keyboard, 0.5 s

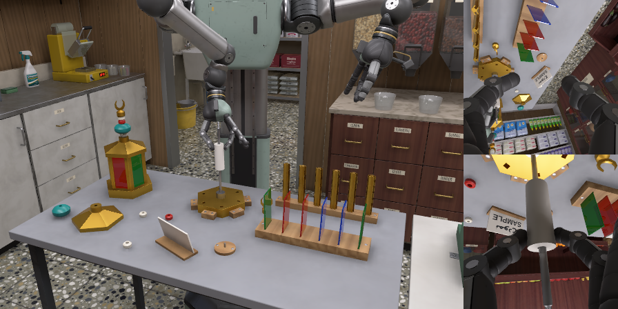R -49 438 1225, 4 84 -54, 100 -5 1, 23, tips 0 -21 145, 23 86 142, 0 20 146, -23 86 142. L 332 246 1059, -38 90 -22, -11 -28 -95, 44, tips 0 32 145, 23 -103 129, 0 -30 146, -23 -101 131. Base. Camera 1489, -1 36 93, 100 2 0

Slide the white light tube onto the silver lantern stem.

R> f68 s1 x15 index 0 1 0 ring 0 1 0
